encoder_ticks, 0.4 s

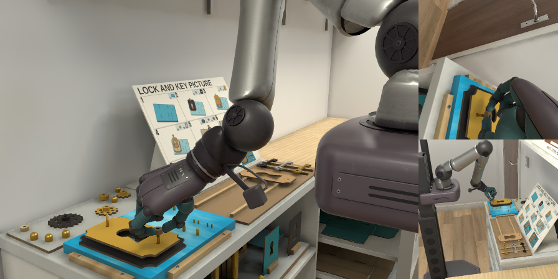R joints 24 61 39 138 5 -52 -91, 413 118 54, 44 -25 -86, 50 87 0, 4, tips 17 32 107, 19 59 108, 7 44 68, -10 42 60, -21 40 54. Torso joints 791. Base. Camera 7 582 346, 53 -82 -22, -84 -55 0
2325,2742,2486,3615,2106,1455,1018,4,17,32,107,19,59,108,7,44,68,-10,42,60,-21,40,54,791,0,0,2048

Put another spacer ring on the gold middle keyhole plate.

2315,2786,2463,3597,2080,1433,1018,3,17,32,107,19,59,108,7,44,67,-10,42,59,-21,40,54,791,0,0,2048
